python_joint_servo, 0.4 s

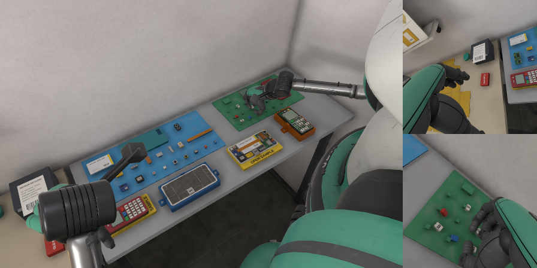R joints -14 46 -2 101 19 -51 44, 415 -426 30, 0 0 -100, 92 -40 0, 7, tips 17 31 106, 18 62 108, 6 43 74, -10 40 66, -22 39 60. L joints 19 52 0 134 49 -99 34, 415 274 340, 0 0 -100, -100 0 0, 96, tips 15 12 123, 21 -106 124, 4 -106 125, -12 -107 122, -28 -104 102. Torso joints 341. Base. Camera 116 328 812, 39 -53 -75, -83 -56 -3
right.servo_j([-0.240, 0.803, -0.029, 1.770, 0.333, -0.894, 0.760])
right.gripper.move(0.007)
right.move_thumb(0.017, 0.031, 0.106)
right.move_index(0.018, 0.062, 0.108)
right.move_middle(0.006, 0.043, 0.074)
right.move_ring(-0.010, 0.040, 0.066)
right.move_little(-0.022, 0.039, 0.060)
left.servo_j([0.338, 0.913, -0.001, 2.338, 0.852, -1.726, 0.590])
left.gripper.move(0.096)
left.move_thumb(0.015, 0.012, 0.123)
left.move_index(0.021, -0.106, 0.124)
left.move_middle(0.004, -0.106, 0.125)
left.move_ring(-0.012, -0.107, 0.122)
left.move_little(-0.028, -0.104, 0.102)
torso.move(0.341)
base.move(0.000, 0.000, 0.000)

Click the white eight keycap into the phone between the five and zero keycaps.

right.servo_j([-0.184, 0.701, -0.047, 1.794, 0.181, -1.036, 0.892])
right.gripper.move(0.004)
right.move_thumb(0.017, 0.032, 0.106)
right.move_index(0.018, 0.061, 0.108)
right.move_middle(0.006, 0.044, 0.074)
right.move_ring(-0.009, 0.040, 0.066)
right.move_little(-0.021, 0.039, 0.059)
left.servo_j([0.338, 0.913, 0.000, 2.337, 0.852, -1.725, 0.589])
